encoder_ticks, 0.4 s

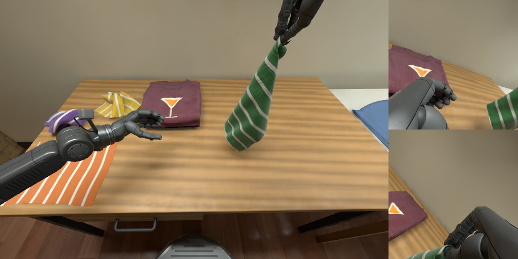R joints 109 53 -63 109 79 -82 37, 507 -192 1245, 27 9 -96, 91 32 28, 0, tips 15 36 124, 21 48 125, 5 48 125, -13 47 122, -28 49 110. L joints 35 64 -45 123 74 -20 68, 458 114 990, 0 -93 -37, -100 0 0, 59, tips 15 -10 125, 21 -84 126, 4 -84 125, -13 -84 122, -28 -87 109. Torso joints 286. Base. Head 0 46. Camera 120 1 1375, 65 0 -76, 0 -100 0
3290,2657,1332,3288,2949,1114,2474,0,15,36,124,21,48,125,5,48,125,-13,47,122,-28,49,110,2444,2782,1535,3443,2889,1822,2821,59,15,-10,125,21,-84,126,4,-84,125,-13,-84,122,-28,-87,109,286,0,0,2048,2048,2569

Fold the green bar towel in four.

3300,2645,1332,3287,2933,1104,2497,0,18,62,114,20,34,119,5,42,122,-13,47,122,-28,49,110,2444,2782,1535,3443,2889,1822,2821,60,15,-10,125,21,-85,126,4,-84,125,-13,-84,122,-28,-87,109,286,0,0,2048,2048,2569
